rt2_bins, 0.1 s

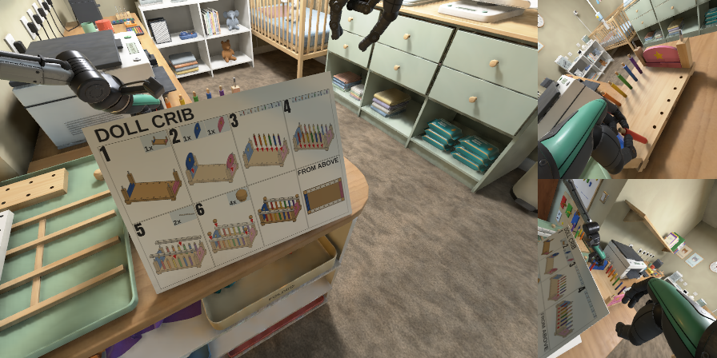R 656 -24 324, 8 29 -95, 26 92 30, 34, tips 15 22 124, 24 71 125, 6 71 125, -10 40 66, -21 39 60. L 606 387 110, 2 1 -100, -99 -11 -2, 2, tips 17 -34 106, 18 -57 108, 7 -45 62, -10 -43 56, -22 -42 51. Base. Head 11 34. Camera 170 18 457, 69 16 -71, 19 -98 -4

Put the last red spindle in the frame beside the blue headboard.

0 128 128 128 128 128 128 166 128 128 128 128 128 128 128 128 128 128 128 128 128 128 128 128 128 128 128 128 128 255 128 128 128 128 128 128 128 128 128 128 128 128 128 128 128 128 128 128 128 128
